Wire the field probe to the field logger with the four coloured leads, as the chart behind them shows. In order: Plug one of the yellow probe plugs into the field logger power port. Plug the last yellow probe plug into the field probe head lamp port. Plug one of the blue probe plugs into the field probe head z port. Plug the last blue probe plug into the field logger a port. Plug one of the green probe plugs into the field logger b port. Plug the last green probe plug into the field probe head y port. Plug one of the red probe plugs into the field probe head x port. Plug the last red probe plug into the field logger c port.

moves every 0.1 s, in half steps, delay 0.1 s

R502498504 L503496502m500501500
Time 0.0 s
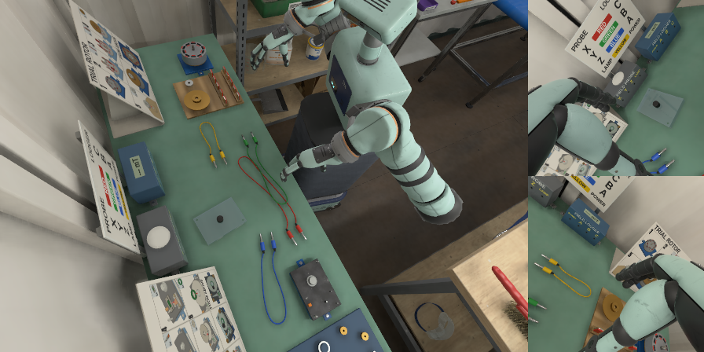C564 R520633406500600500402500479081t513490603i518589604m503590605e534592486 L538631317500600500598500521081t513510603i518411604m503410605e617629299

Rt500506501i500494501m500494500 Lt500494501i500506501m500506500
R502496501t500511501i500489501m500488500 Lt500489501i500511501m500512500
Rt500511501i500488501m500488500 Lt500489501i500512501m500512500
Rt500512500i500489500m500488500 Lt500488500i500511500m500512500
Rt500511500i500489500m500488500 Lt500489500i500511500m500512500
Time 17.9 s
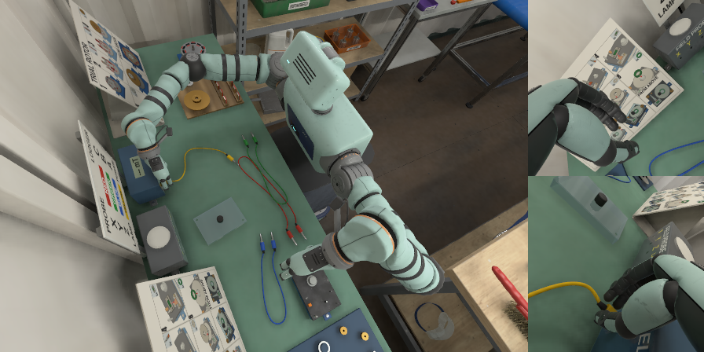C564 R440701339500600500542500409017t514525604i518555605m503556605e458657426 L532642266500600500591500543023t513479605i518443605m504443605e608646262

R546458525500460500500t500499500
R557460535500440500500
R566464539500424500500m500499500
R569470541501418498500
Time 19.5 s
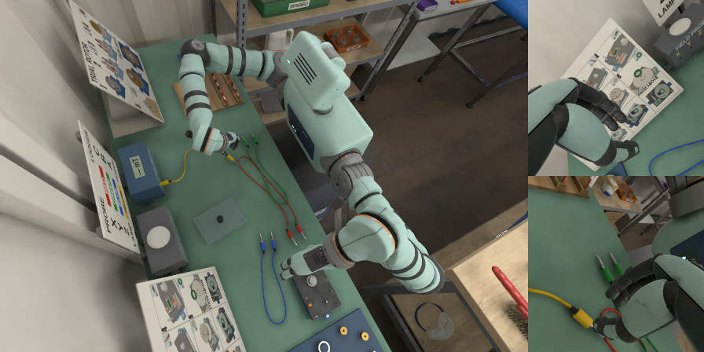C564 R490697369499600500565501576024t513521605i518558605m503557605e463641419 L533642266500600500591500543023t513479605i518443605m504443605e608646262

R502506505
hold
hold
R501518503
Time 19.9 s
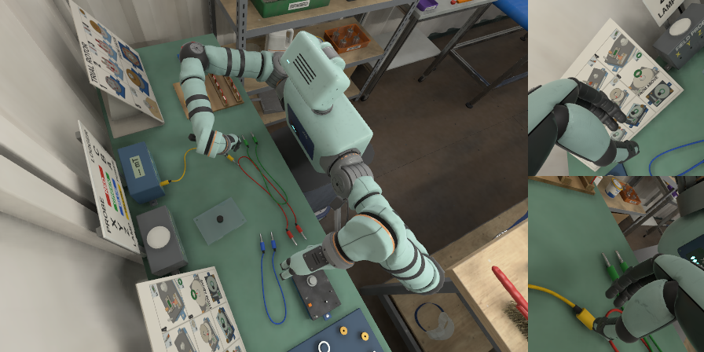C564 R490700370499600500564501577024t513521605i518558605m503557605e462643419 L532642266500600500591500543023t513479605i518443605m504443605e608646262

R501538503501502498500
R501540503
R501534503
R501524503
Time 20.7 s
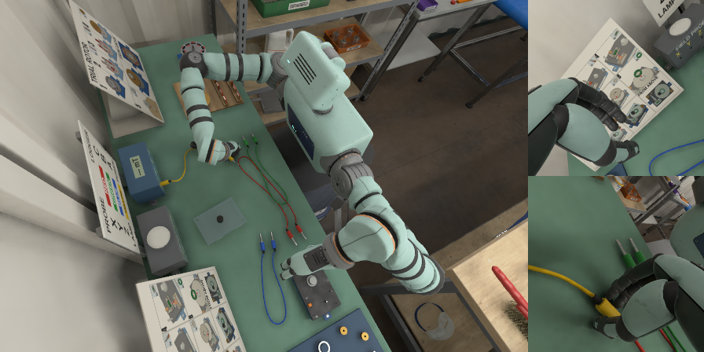C564 R490711370500600500565500576019t513523605i518555605m503555605e461650418 L532642266500600500591500542023t513479605i518443605m504443605e608646262

Rt500505500i500495500m500495500
Rt500505500i500495500m500494500
Rt500500499i500495500m500500499
Rt501507498i499497499m500498499
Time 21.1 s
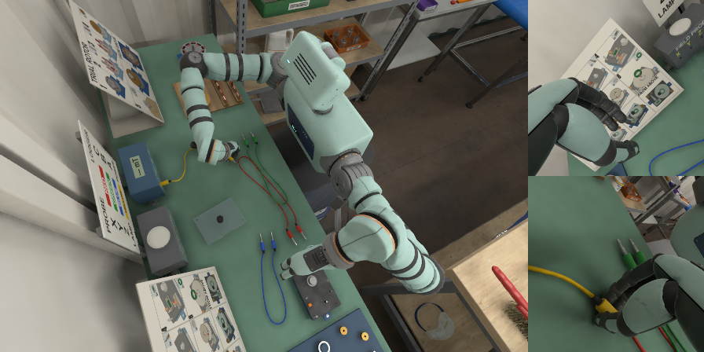C564 R490711370500600500565500576011t513527605i518550606m503550606e461650418 L532642266500600500591500543023t513479605i518443605m504443605e608646262

Rt501514495i499494497m501496497
Rt502519494i499491496m501494498
R501494503m500494497
R502478501
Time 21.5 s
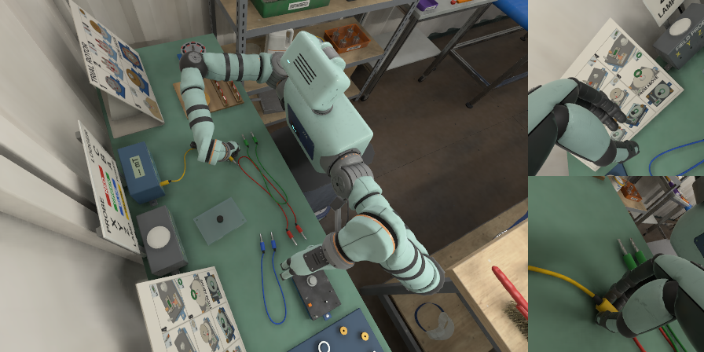C564 R490711370500600500565500576009t513528604i517550605m504550605e461650418 L532642266500600500591500543023t513479605i518443605m504443605e608646262

R500462496498504499500t501516494i500490496m500493497
R497448483498528499500
R495442467498554499500
R489450451498568499500
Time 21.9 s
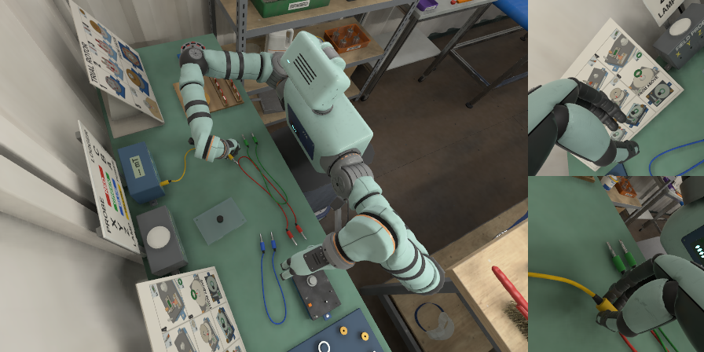C564 R490704368500600499571500570009t513528604i518549605m503550605e461647419 L532642266500600500591500543023t513479605i518443605m504443605e608646262

R485462441499574497500
R482474434496574498500e498516495
R479484431496574500500
R477492430496574500500
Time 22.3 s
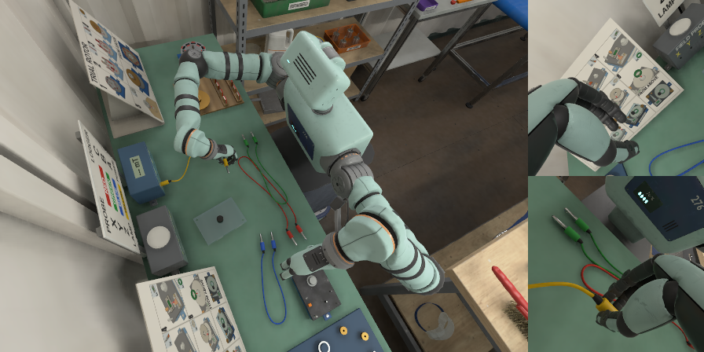C564 R488696357501600499595500530009t513528604i518549605m503550605e461650419 L532642266500600500591500543023t513479605i518443605m504443605e608646262

R474500431496574500500
R472504432496576500500
R471506434496576500500
R468510435496574500500
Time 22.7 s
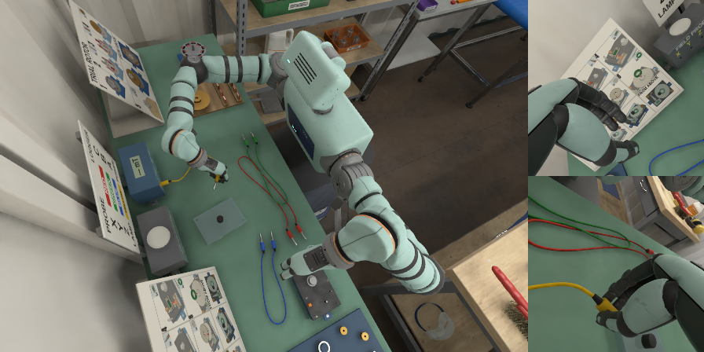C564 R481695339499600497595500468009t513528604i518549605m503550605e460654418 L532642266500600500591500543023t513479605i518443605m504443605e608646262

R463512437497574503500
R459514441497574503500
R455516444497570503500
R454516452497550503500
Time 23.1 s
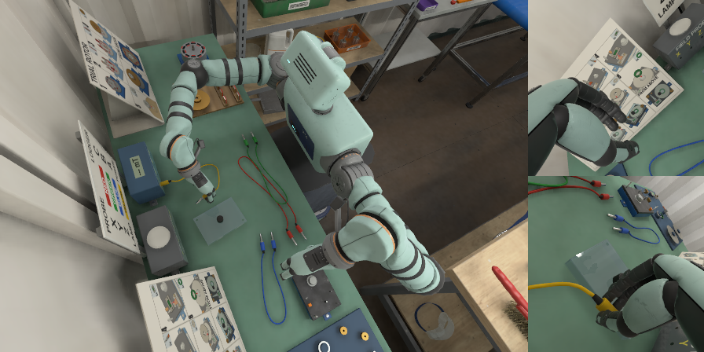C564 R473699325496600497564500423009t513528604i518549605m503550605e461656415 L532642266500600500591500543023t513479605i518443605m504443605e608646262

R456514462497526503500
R463512474497512503500
R472510485
R484504493
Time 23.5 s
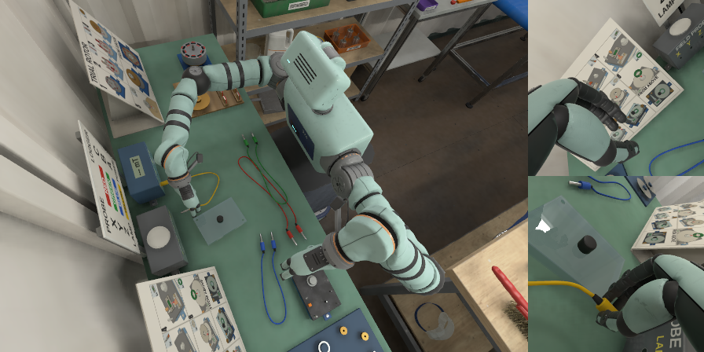C564 R464702316495600498543500410009t513528604i518549605m503550605e463658410 L532642266500600500591500543023t513479605i518443605m504443605e608646262

hold
hold
hold
R493498501502500501500
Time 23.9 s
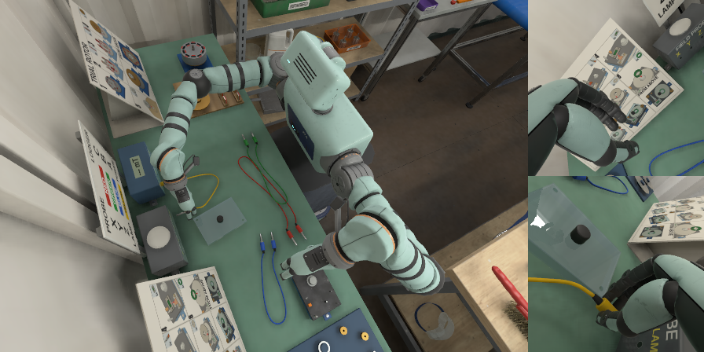C564 R461703314494600497542499409009t513528604i518549605m503550605e463658408 L532642266500600500591500543023t513479605i518443605m504443605e608646262

R487498499
R486496496501502498500
R486496496
R486496498
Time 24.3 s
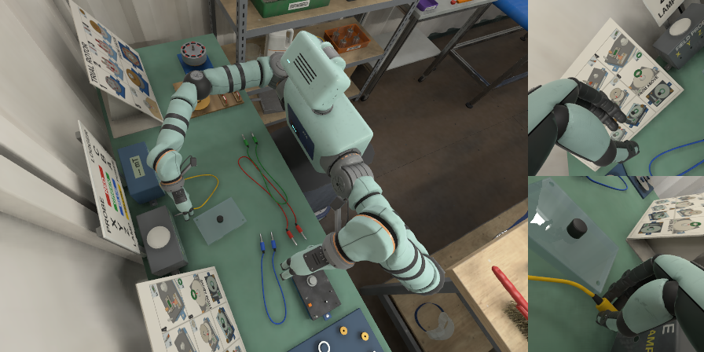C564 R459703314495600498542500409009t513528604i518549605m503550605e464659406 L532642266500600500591500543023t513479605i518443605m504443605e608646262

R487496499499500502500
R487498499
R485498500
R481498498
